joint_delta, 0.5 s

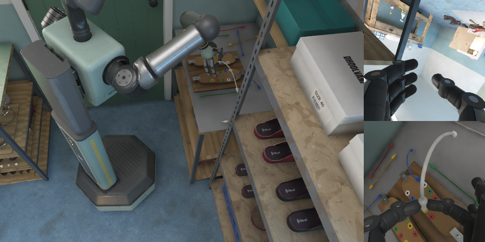R joints 118 20 -133 102 -76 -12 -20, 620 -275 981, 40 -47 -79, -92 -20 -35, 6, tips 0 -14 129, 23 78 145, 0 10 132, -23 77 145. L joints 36 27 -138 67 -68 43 -126, -80 306 652, -99 -9 -6, 11 -95 -30, 22, tips 0 21 145, 23 -19 147, 0 -19 147, -23 -19 147. Torso joints 727. Base. Camera -337 -837 2089, 42 34 -84, 68 -73 4

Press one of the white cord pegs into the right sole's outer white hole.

R424605408564612045438494t500517488i500499500m500472476r500501500 L501501501502499499500500t500501500i500500500m500500500r500500500
